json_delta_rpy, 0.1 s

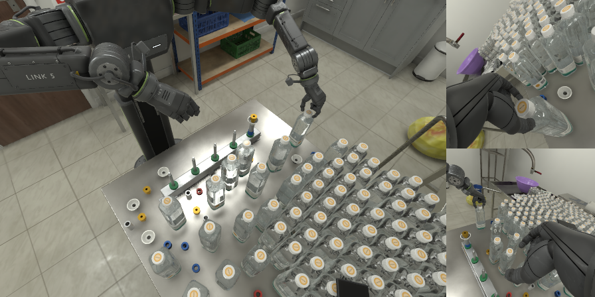R 462 -48 409, -19 36 -91, 88 47 0, 28, tips 13 11 105, 13 67 105, 5 37 62, -8 34 56, -18 33 50. L 586 416 204, 0 0 -100, -100 -8 0, 23, tips 13 -15 105, 13 -64 105, 6 -36 63, -8 -34 55, -18 -33 50. Base. Camera 831 -242 823, -43 38 -82, 64 77 3

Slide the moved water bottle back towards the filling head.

{"left": {"grip": 0.21, "thumb": {"thumb_x": 0.1, "thumb_y": -1.1, "thumb_z": 0.0}, "index": {"index_x": 0.0, "index_y": 0.9, "index_z": 0.0}}}
